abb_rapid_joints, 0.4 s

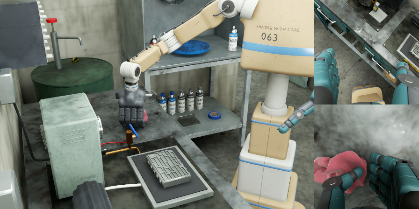R joints -2 56 84 55 -88 -22, 350 -599 27, -6 -2 -100, 95 29 -6, 16, tips 0 -23 180, 43 19 183, 14 19 183, -14 19 183, -43 19 183. L joints 27 10 114 20 -103 108, 594 176 248, 53 -21 -82, -6 -98 21, 156, tips 0 97 180, 43 -93 183, 14 -93 183, -14 -93 183, -43 -93 183. Torso joints 677. Camera 1656 127 837, -82 -38 -44, -41 91 -2
T_ROB_R: MoveAbsJ [-1.9,56.0,84.1,54.9,-87.7,-22.4], vmax, fine, tool0;
T_ROB_R: g_MoveTo 15.8;
T_ROB_R: Set_thumb [0.0,-22.8,179.6];
T_ROB_R: Set_index [42.7,18.8,182.6];
T_ROB_R: Set_middle [14.2,18.8,182.6];
T_ROB_R: Set_ring [-14.2,18.8,182.6];
T_ROB_R: Set_little [-42.7,18.8,182.6];
T_ROB_L: MoveAbsJ [26.8,10.4,113.6,20.1,-103.4,107.7], vmax, fine, tool0;
T_ROB_L: g_MoveTo 156.4;
T_ROB_L: Set_thumb [0.0,96.6,180.2];
T_ROB_L: Set_index [42.7,-93.4,183.4];
T_ROB_L: Set_middle [14.2,-93.4,183.4];
T_ROB_L: Set_ring [-14.2,-93.4,183.4];
T_ROB_L: Set_little [-42.7,-93.4,183.4];
Set_torso [677.0];

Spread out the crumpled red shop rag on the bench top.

T_ROB_R: MoveAbsJ [-1.9,55.7,84.2,54.4,-87.7,-22.2], vmax, fine, tool0;
T_ROB_R: g_MoveTo 2.6;
T_ROB_R: Set_thumb [0.0,-10.1,175.2];
T_ROB_R: Set_index [42.7,15.1,181.7];
T_ROB_R: Set_middle [14.2,15.1,181.7];
T_ROB_R: Set_ring [-14.2,15.1,181.7];
T_ROB_R: Set_little [-42.7,15.1,181.7];
